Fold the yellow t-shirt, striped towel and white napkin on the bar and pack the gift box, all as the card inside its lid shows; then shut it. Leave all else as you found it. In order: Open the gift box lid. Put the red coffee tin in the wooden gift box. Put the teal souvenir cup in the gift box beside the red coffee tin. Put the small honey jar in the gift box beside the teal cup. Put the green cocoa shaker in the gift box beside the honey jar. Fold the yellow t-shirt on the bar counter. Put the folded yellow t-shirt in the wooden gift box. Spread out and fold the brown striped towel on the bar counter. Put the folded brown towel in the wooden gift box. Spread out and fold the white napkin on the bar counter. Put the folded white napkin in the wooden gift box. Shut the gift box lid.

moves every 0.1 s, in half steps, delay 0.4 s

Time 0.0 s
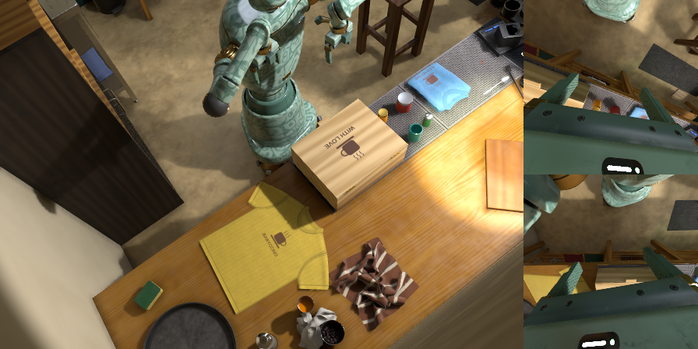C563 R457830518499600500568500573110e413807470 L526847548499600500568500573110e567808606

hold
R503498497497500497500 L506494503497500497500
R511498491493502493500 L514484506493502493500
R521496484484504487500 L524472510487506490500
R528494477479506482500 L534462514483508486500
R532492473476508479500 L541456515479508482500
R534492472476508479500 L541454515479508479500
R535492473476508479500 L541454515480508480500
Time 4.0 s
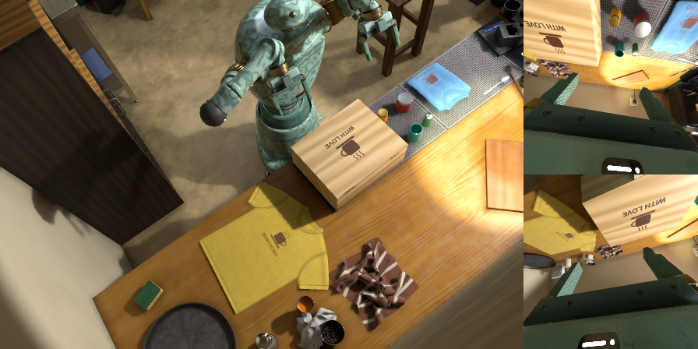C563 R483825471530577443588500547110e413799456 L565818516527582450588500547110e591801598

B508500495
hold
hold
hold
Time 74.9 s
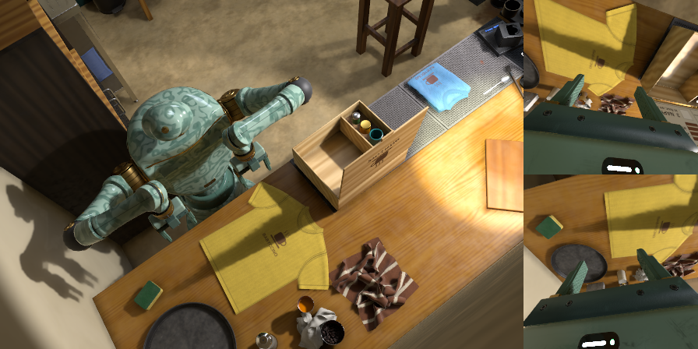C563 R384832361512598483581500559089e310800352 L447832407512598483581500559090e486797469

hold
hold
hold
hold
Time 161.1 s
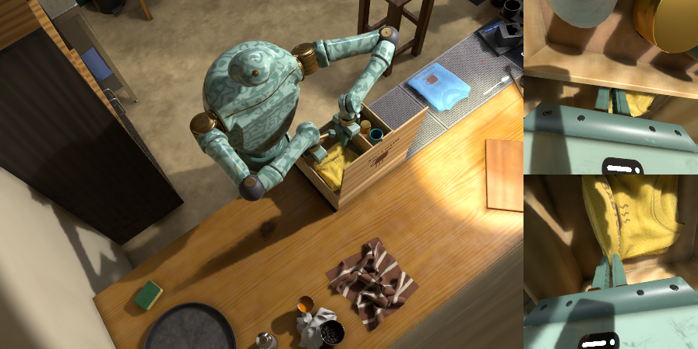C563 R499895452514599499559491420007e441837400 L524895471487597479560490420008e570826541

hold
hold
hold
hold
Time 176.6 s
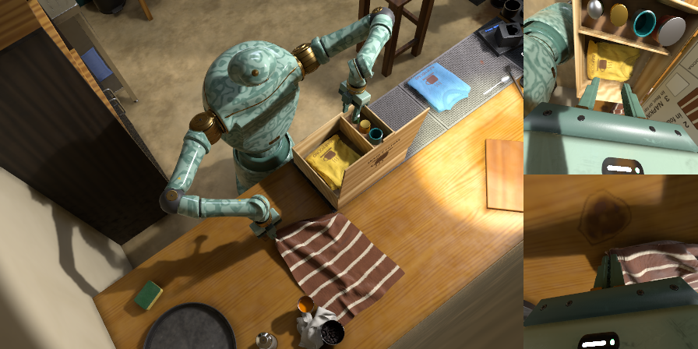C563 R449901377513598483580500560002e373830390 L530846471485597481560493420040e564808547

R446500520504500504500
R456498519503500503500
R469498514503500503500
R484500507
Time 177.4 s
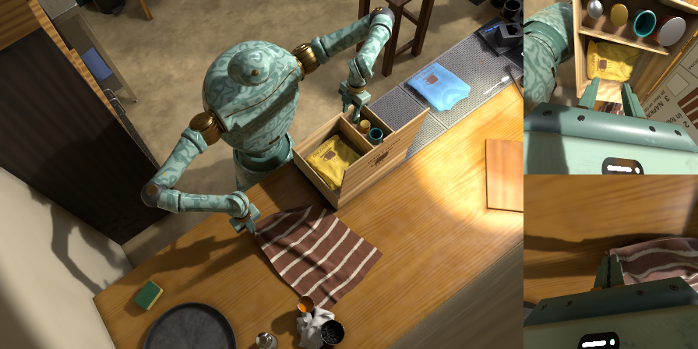C563 R430901384508599489580500560002e354833398 L530845471485597481560493420040e564808547

L494498494499516496500
L487498490499534490500
L480498483496554484500
L476496479496570482500
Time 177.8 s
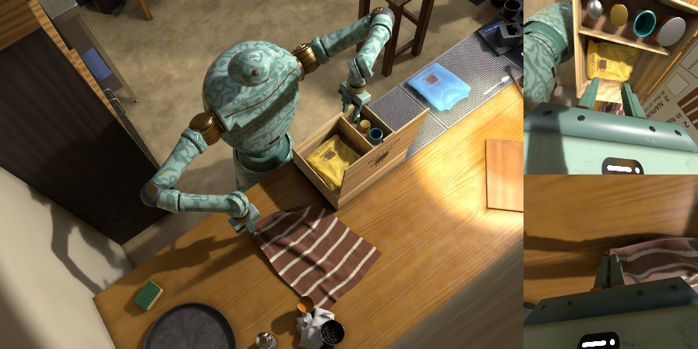C563 R429902384508599489580500560002e354833398 L530846471486597481560493420040e564808547

L473496476494578480500
L470496476496580479500
L470494476494578480500e484472459
L472494475494578480500e483472463
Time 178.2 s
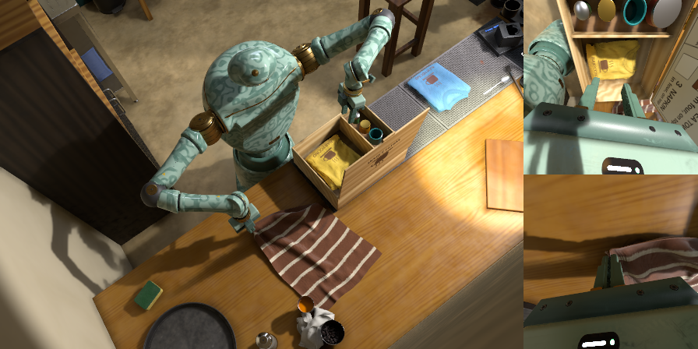C563 R429902384508599489580500560002e354833398 L528845469488598483534488407040e564806543

L472496475494578480500
L472496475494578480500
L472496475496578479500
L472496475496578479500
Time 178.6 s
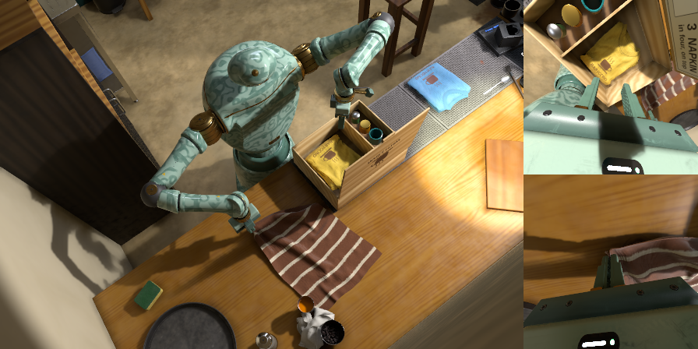C563 R430901384508599489580500560002e354833398 L522844463494599485476484404040e562800534

L469496472497580480500
L467498470500580480500
L466500472503580480500
L466500472503578480500e470478462
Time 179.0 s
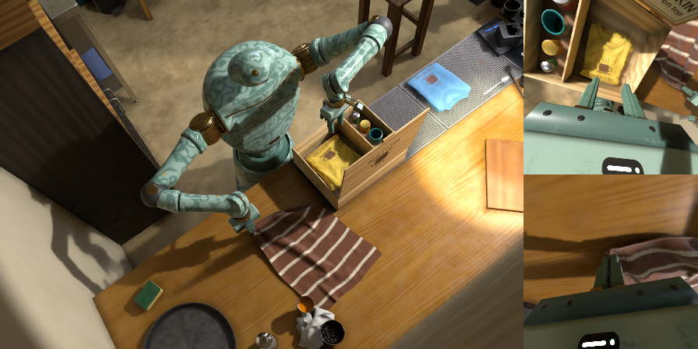C563 R430902384508599489580500560002e354833398 L516844458500599484426489434040e558796526

L466500472503578480500
L466498472501578479500
L466498472501580479500
L467498470501580482500
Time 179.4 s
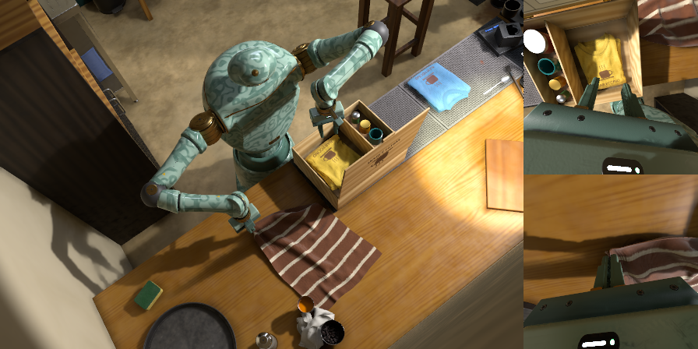C563 R429902384508599489580500560002e354833398 L509844451504599483401502485040e554792517

L467500470503580480500
L466500472503578480500
L465500470504578479500
L466502472507578479497
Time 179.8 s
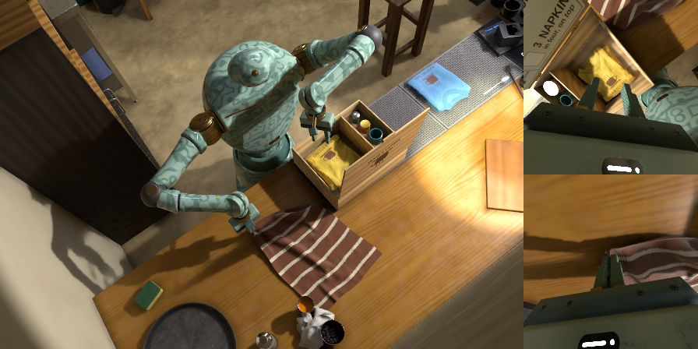C563 R429902384508599489580500560002e354833398 L502843445509598481410516541040e547789509

L467504473510578479500
L469504472511578477500
L469504472511578477500
L467504473511578477500
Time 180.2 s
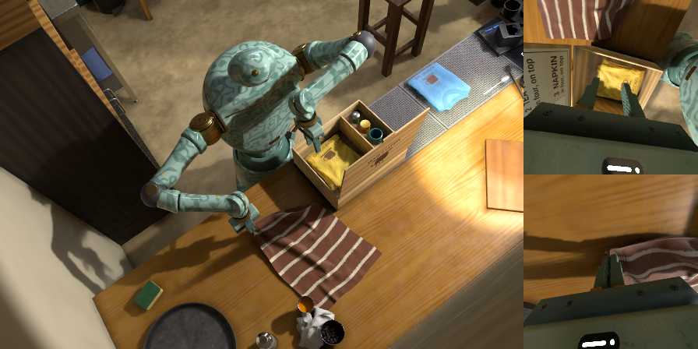C563 R429901384508599489580500560002e354833398 L495844439512597478450525583039e541787502

L467504473510578479500
L469504472510578479500
L469504472511578477500
L469502475508574477500
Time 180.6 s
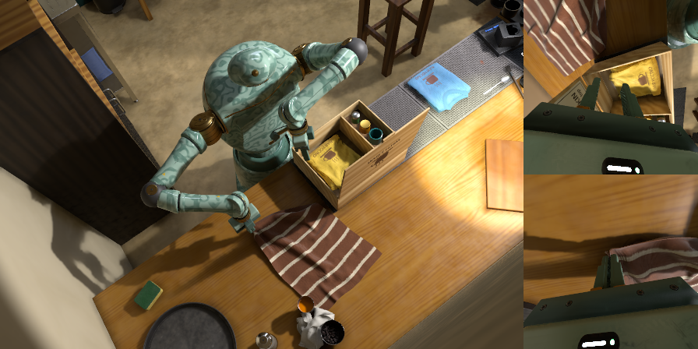C563 R429902384508599489580500560002e354833398 L489845432515597479506521598037e533786495

L473502479507562482500
L482500485506546486500
L491500492504526493500
L497500497
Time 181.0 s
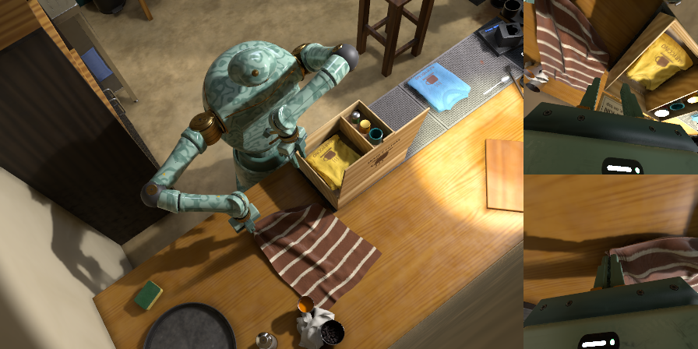C563 R429902384508599489580500560002e354833398 L482846426518596477560508580037e526785489

hold
hold
R493494510503500503500
R486490523507500504500
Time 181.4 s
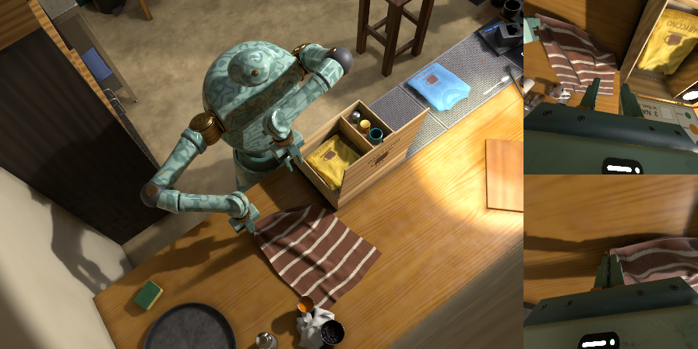C563 R429902384508599489580500560002e354833398 L479846423519595476580499560037e521785486

R480484537510500507500
R476480547513500510500
R475478551514500511500
R472478551516500513500
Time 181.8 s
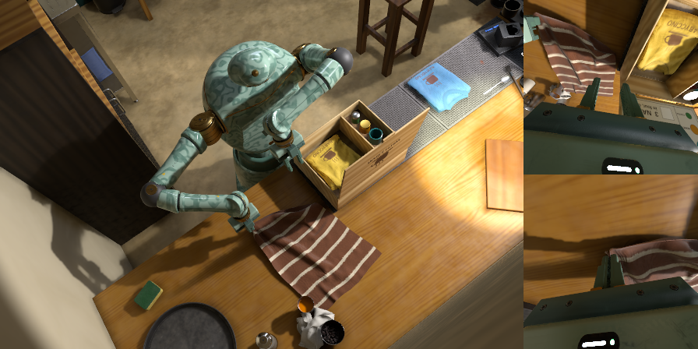C563 R429901385507599491580500560002e354833399 L479846423519595475580500560037e521785486

R470478550516500513500
R469476548517500511500
R466476548517500511500
R466476545516500513500
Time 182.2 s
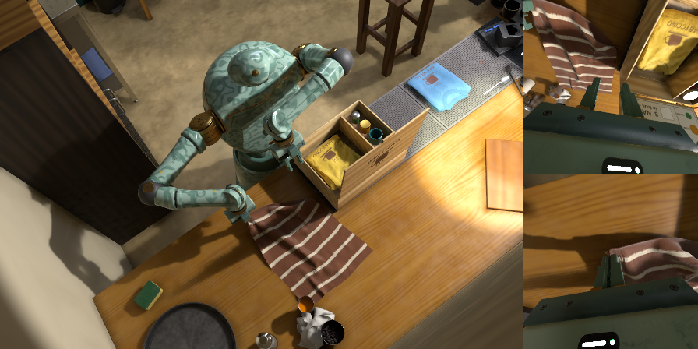C563 R424897394501600499580500560002e352832400 L479846423519595475580500560037e521785486

R473480535513500510500
R480486526510500507500
R490492516
R497496506503500503500
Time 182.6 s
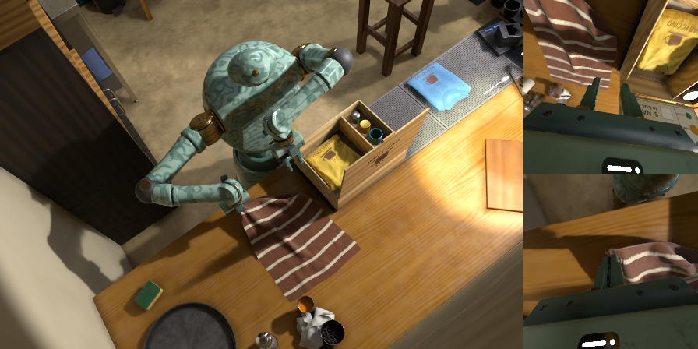C563 R417892404492599511580500560002e349832402 L479846423519595475580500560037e521785486

hold
hold
hold
R489502494499500499500
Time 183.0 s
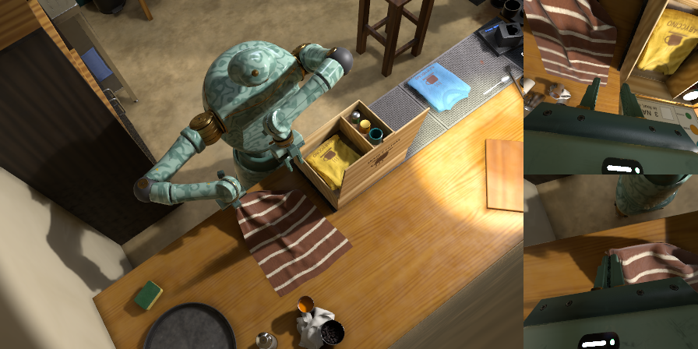C563 R413889409488598517580500560002e347832403 L479846423519595475580500560037e521785486

R479506487
R465508479496500499500
R457510475
R462510476e466512528
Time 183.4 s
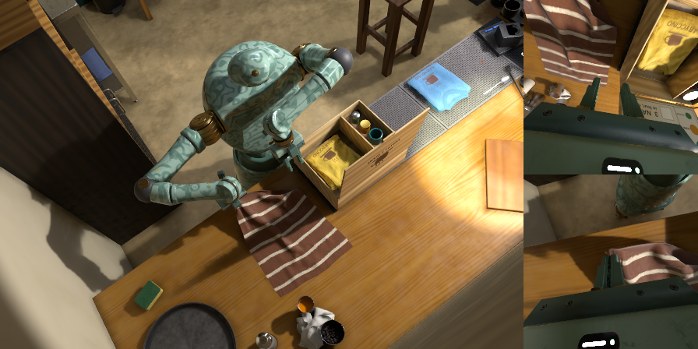C563 R413889408488598517580500560002e348832403 L479846423519595475580500560037e521785486

R476506485499500499500e482506518
Re493502507
hold
hold
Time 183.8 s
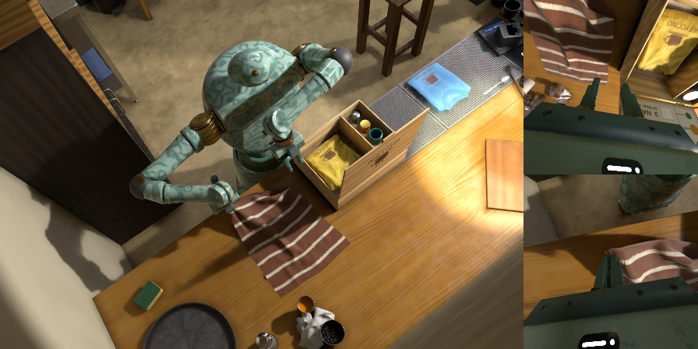C563 R406892404489598516580500559002e341835408 L479846423519595475580500560037e521785486

hold
hold
R499500501500500500516
R497500500e500496500
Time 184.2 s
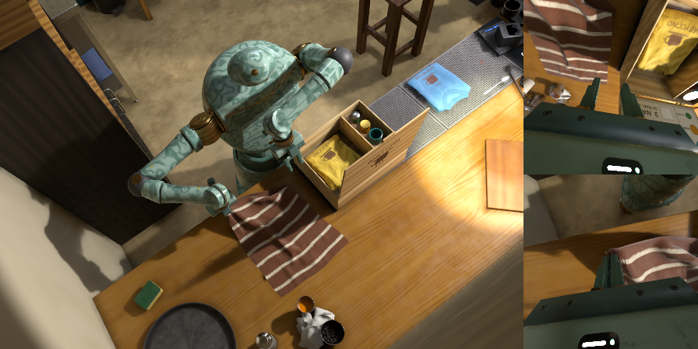C563 R404892402489598515580500559002e339836411 L479846423519595475580500560037e521785486

Re500496500
hold
hold
hold
hold
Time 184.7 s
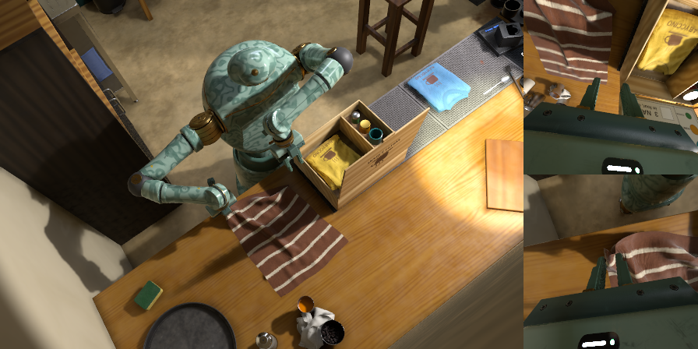C563 R404892402489598515580500559018e339836411 L479846423519595475580500560037e521785486

hold
R514486503497500497516 L509498508
R531470500494500494500 L521498515
R549450498489500492500 L537498525
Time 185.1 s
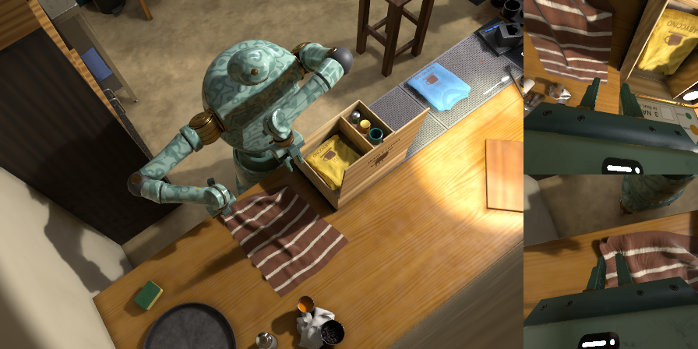C563 R404892402489598515580500560018e339836411 L479846423519595475580500560037e521785486

R561436498484500490500 L548498531
R568430500484500490500 L552498535
R569430498486500489500 L552498535
R571430497484500487500 L551498534
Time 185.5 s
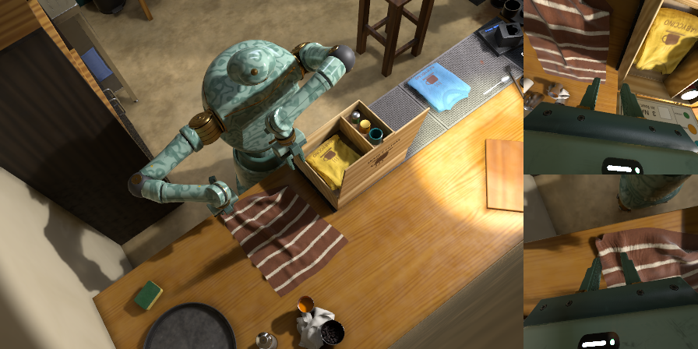C563 R408888402492599512580499560034e340834409 L482846425519595475580500560037e523784487

R569430495484500487500 L551498534
R568430497484500487500 L552498535
R569430498484500487500e552448484 L552498535
R569428498483500489500 L552498535500500500500
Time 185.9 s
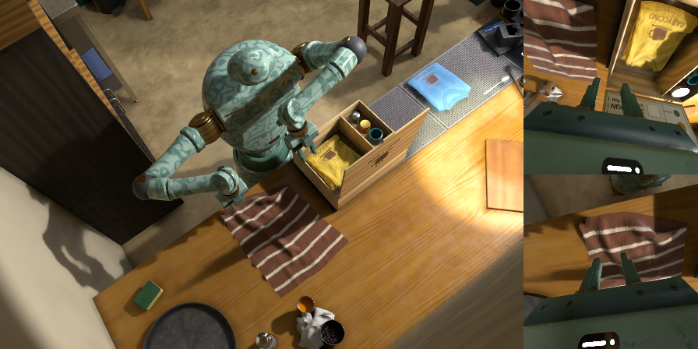C563 R422874401500600501580500559034e349826403 L493846432519595475580500560037e532784495

R565430497486500489500 L550498532
R554444497487500490500 L540498528
R540458497490500493500 L528498520
R521478499 L514498511
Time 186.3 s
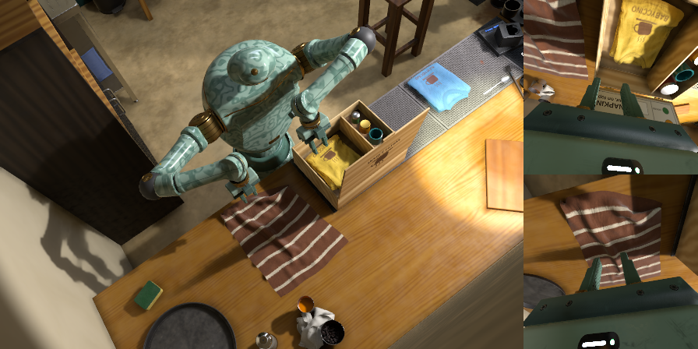C563 R437859401508599489580500559034e359816398 L503846439519595475580500560037e541785504

hold
R499500501
hold
hold
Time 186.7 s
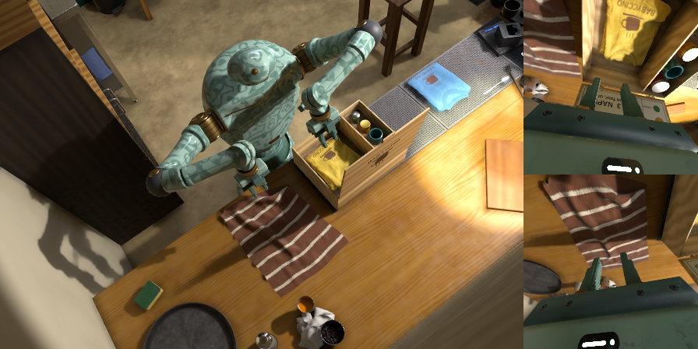C563 R448848400514597481580500559034e369808397 L511846445518595475580500560037e547786513

R500498500499500499500
B500498500
B500491500
B500482500
B501472500
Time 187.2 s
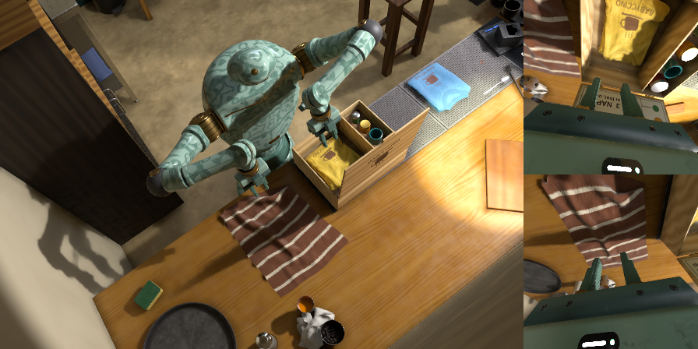C563 R448848401514597481580500559034e370807397 L511846445519595475580500560037e547786513

B501463500
B501455501
B501449501
B501444500
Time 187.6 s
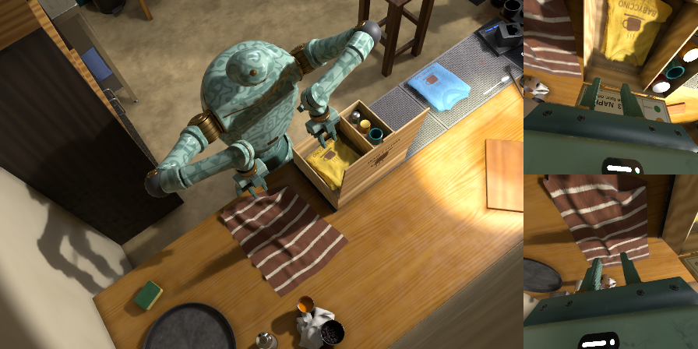C563 R446848399514597480580500559034e367807395 L509846443518595475580500560037e545786511

B501441500
B501441500
B501441501
B501443501
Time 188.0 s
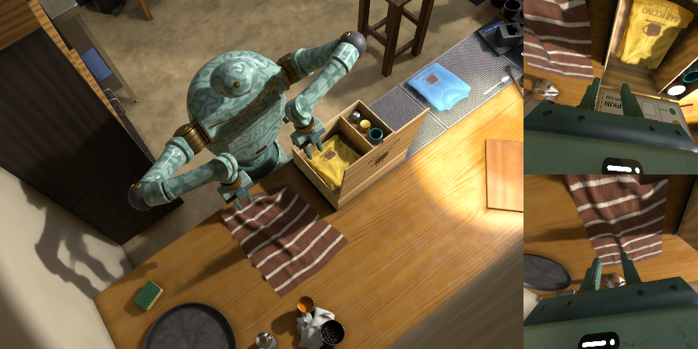C563 R431848388514597480580500560034e353807384 L495846432518595475580500560037e531786500

R499500501 B501447500
B500453500
B500460500
B500468500
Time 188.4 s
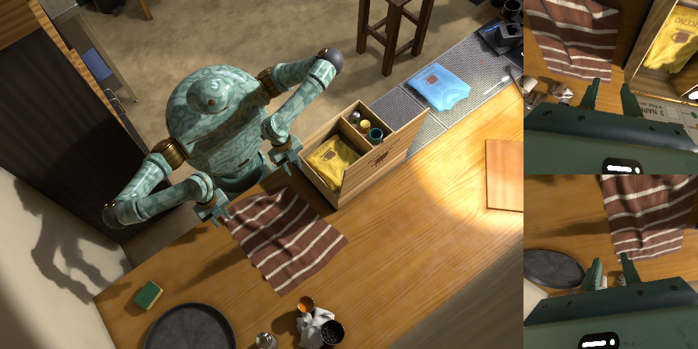C563 R412848372515597481580500560034e333807369 L475846417519595475580500560037e511786485

B501477500
B501487500
hold
hold
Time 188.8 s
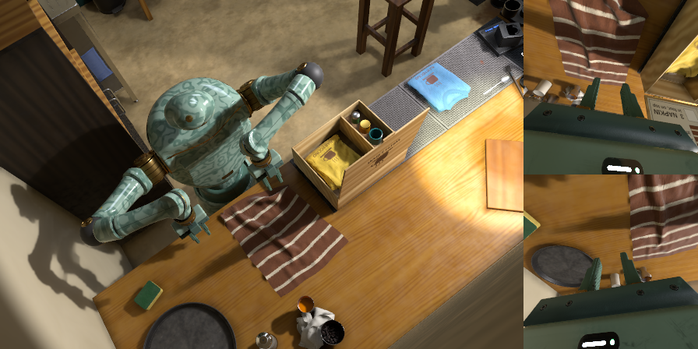C563 R396848360515597481580500560034e317808357 L459846405519595475580500560037e495786473

hold
hold
hold
R514510494
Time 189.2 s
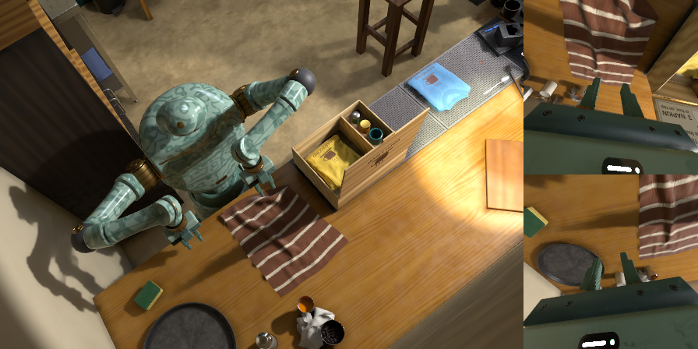C563 R391848356515597481580500560034e312808352 L454846400519595475580500560037e490786469

R531522489
R548536480
R559544474
R568548471
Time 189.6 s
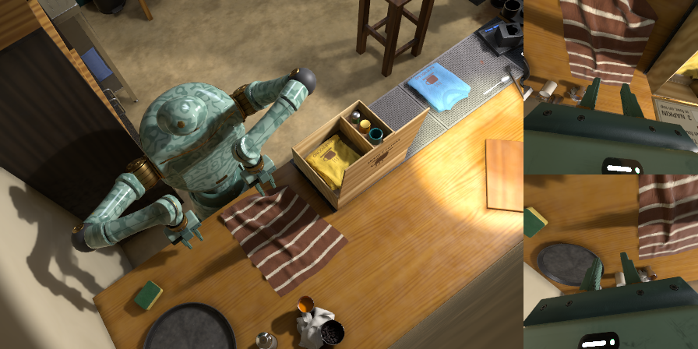C563 R391848356515597481580500560034e313808353 L454846401519595475580500560037e490786469

R571550471
R571552471
R568550471
R569550470
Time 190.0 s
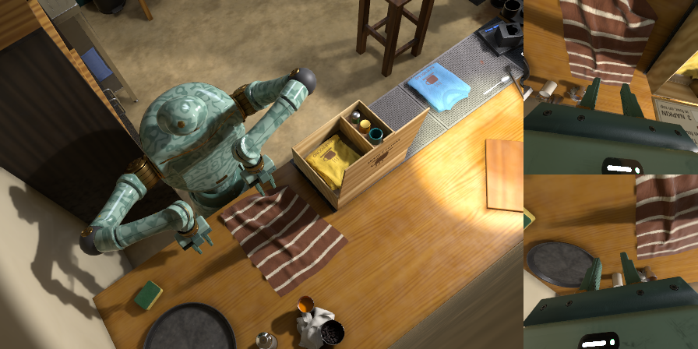C563 R400855352514597481580500560034e321809349 L454846401519595475580500560037e490786469

R571550471
R571552471
R569552470
R569552470
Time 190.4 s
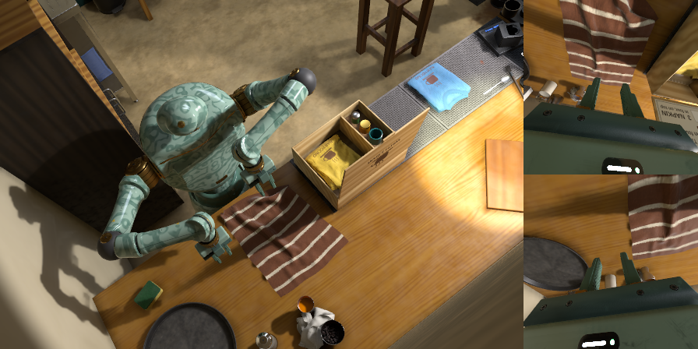C563 R414866346514597481580500560034e335813346 L454846401519595475580500560037e490786469

R569550470500500497500
R569550470
R569550470
R566554470
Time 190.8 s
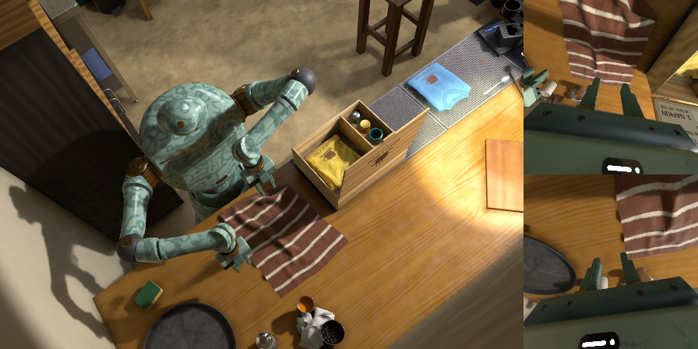C563 R429877340514597481580501560034e349818345 L454846401519595475580500560037e490786469

R562558469500500500500
R556564469
R548566472500500500500
R531560477500500500500
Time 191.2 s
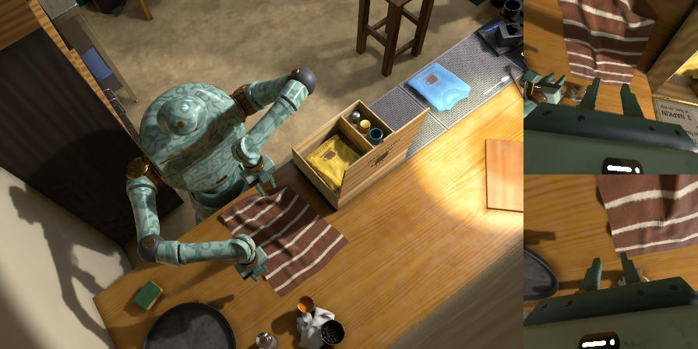C563 R443888334514597481580500560034e363826347 L454846401519595475580500560037e490786469

R516546487
R506524494
hold
R500498500
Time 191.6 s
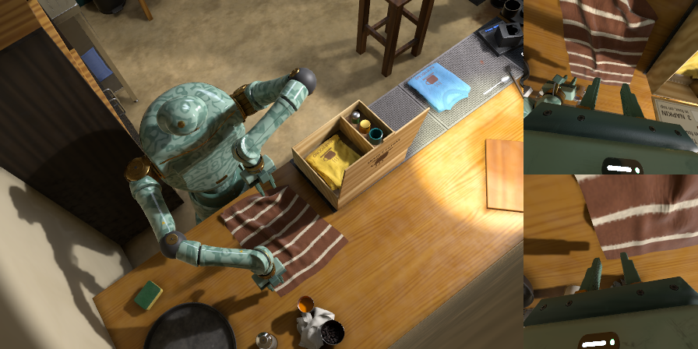C563 R455901328513597482580500560034e377835353 L454846401519595475580500560037e490786469

hold
R500500500
R501508499
R501516499
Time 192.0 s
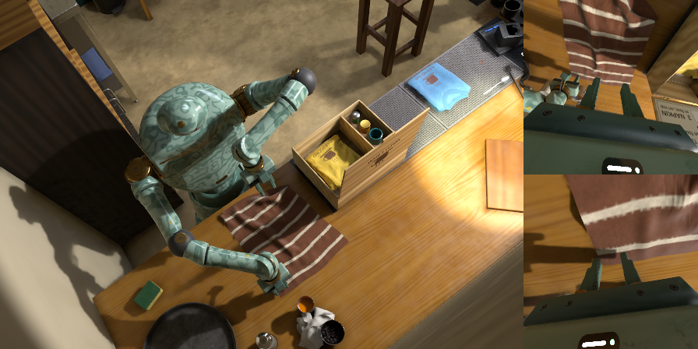C563 R457908327513597482580500560034e381840355 L454846401519595475580500560037e490786469

R501514499
R501508499
hold
R500508500501500499494
R501506501
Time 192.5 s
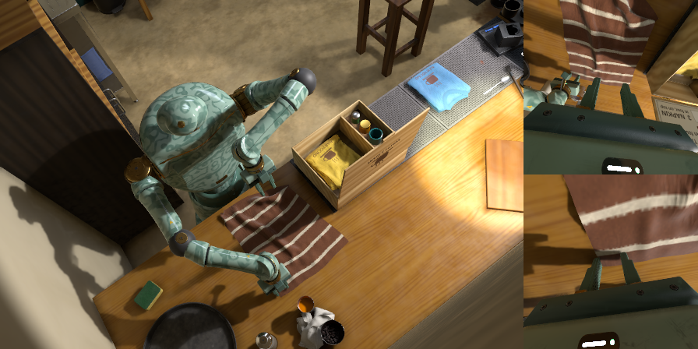C563 R457910326514597482580500560034e381841355 L454846401519595475580500560037e490786469

R501506504501500499494
R506506506
R506506506501500501494
R507506507
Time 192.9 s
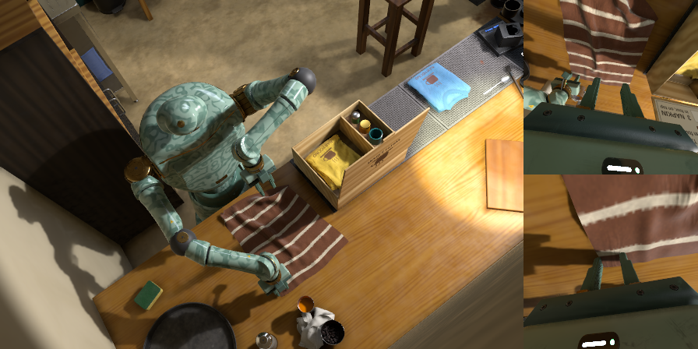C563 R458910326514597481580500560029e382841356 L454846401519595475580500560037e490786469

R507506507500500500491
R509506508501500499491
R510506510501500499495
hold
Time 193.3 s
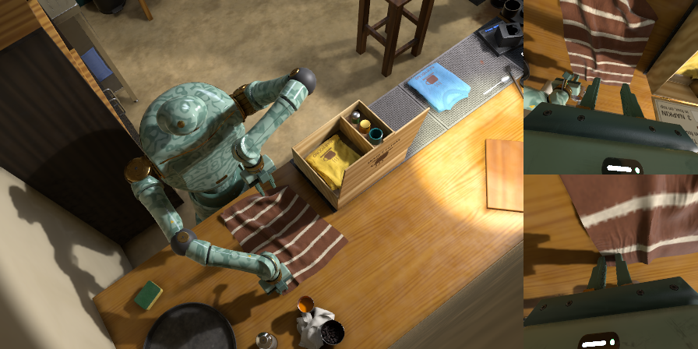C563 R458910327514597482580500560017e382841356 L454846401519595475580500560037e490786469

hold
R500506503
hold
hold
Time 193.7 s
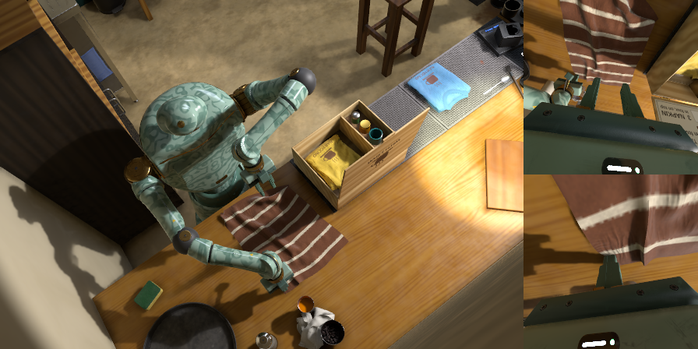C563 R460910328514597482580500560000e384841357 L454846401519595475580500560037e490786469

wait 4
R499490504
R496480507501500501522
R494476506
R493480504501500501540
R492484503
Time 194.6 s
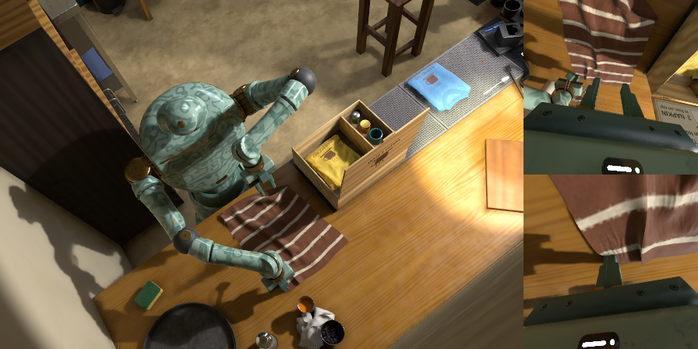C563 R461910328514597482580500560000e384841357 L454846401519595475580500560037e490786469

R494488503503500503500
R496490501
hold
hold
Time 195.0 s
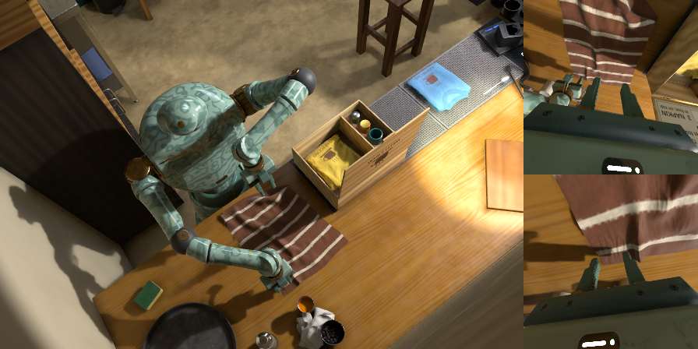C563 R460905329513598483580500560042e383839356 L454846401519595475580500560037e490786469

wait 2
R508514497497500497500
R516528496494502497500
R511524497
R504508499
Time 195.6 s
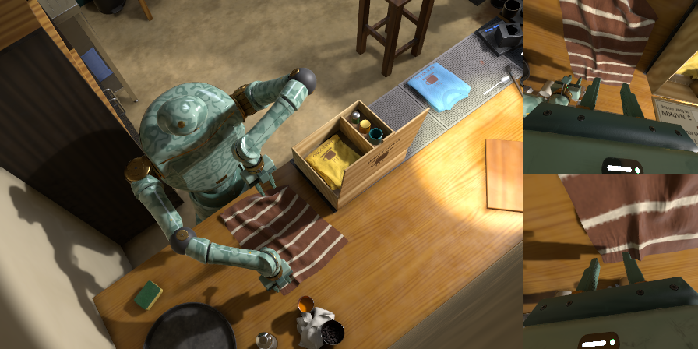C563 R459904329512598484580500560042e383837356 L454846401519595475580500560037e490786469

hold
hold
R500500500
R501508499
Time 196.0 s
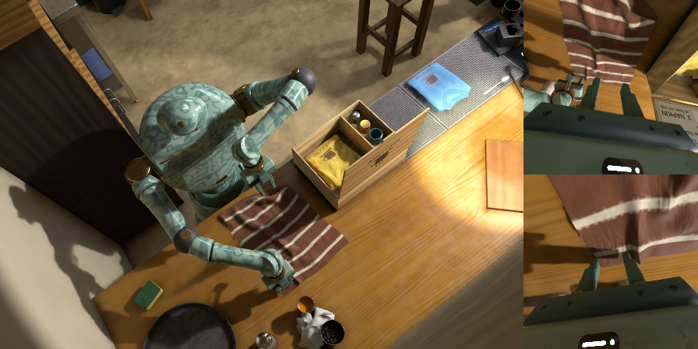C563 R461908329513597481580501560042e385840358 L454846401519595475580500560037e490786469

R501516499
R501514499
R499512499
hold
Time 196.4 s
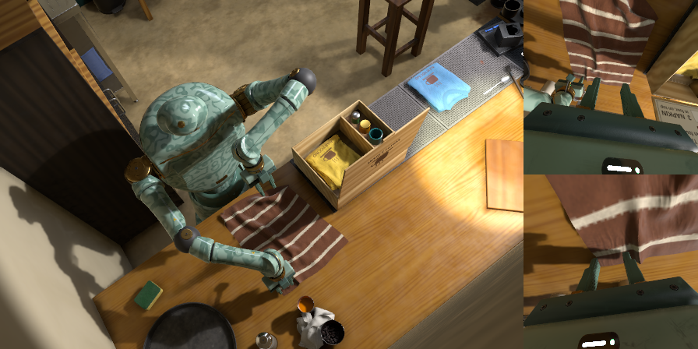C563 R461908328513597481580501559042e385840358 L454846401519595475580500560037e490786469

R499510499
R500508500
hold
hold
hold
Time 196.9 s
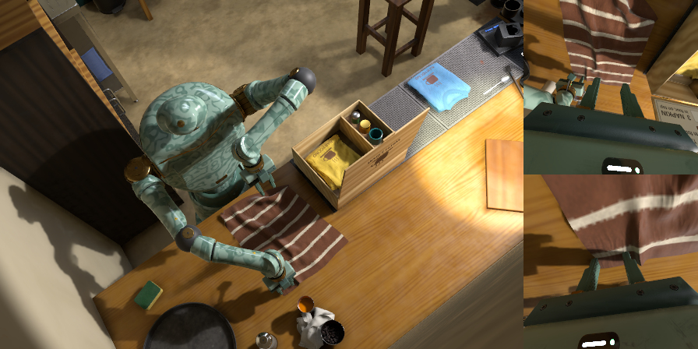C563 R461910328513597481580501559042e386841359 L454846401519595475580500560037e490786469

hold
hold
hold
R499508499
R499508499500500500500
R499508499499500501500
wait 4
